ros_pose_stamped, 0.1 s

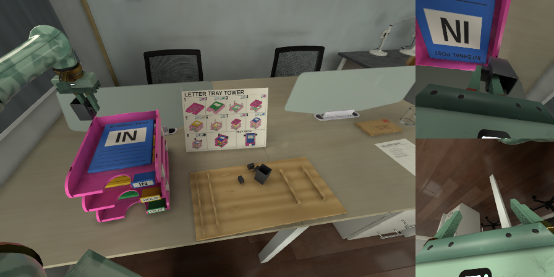R 169 -326 725, 41 0 -91, -2 100 -1, 110. L 473 593 1066, 8 6 -100, -42 91 2, 17. Base. Head 20 44. Camera 134 28 1404, 68 25 -69, 34 -94 0
right_pose: {position: {x: 0.1693, y: -0.3262, z: 0.7249}, orientation: {x: -0.008, y: 0.977, z: -0.001, w: 0.211}}
right_gripper: {position: 0.1100}
left_pose: {position: {x: 0.4731, y: 0.5925, z: 1.0663}, orientation: {x: -0.215, y: 0.975, z: 0.020, w: 0.045}}
left_gripper: {position: 0.0169}
base: {forward: 0.0000, left: 0.0000, turn_left: 0.000}
head: {pan: 0.349, tilt: 0.767}

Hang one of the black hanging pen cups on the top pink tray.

right_pose: {position: {x: 0.1694, y: -0.3265, z: 0.7248}, orientation: {x: -0.008, y: 0.977, z: -0.001, w: 0.211}}
left_pose: {position: {x: 0.4564, y: 0.6165, z: 1.0558}, orientation: {x: -0.266, y: 0.963, z: 0.013, w: 0.040}}
left_gripper: {position: 0.0000}
base: {forward: 0.0001, left: 0.0002, turn_left: 0.000}
head: {pan: 0.347, tilt: 0.769}
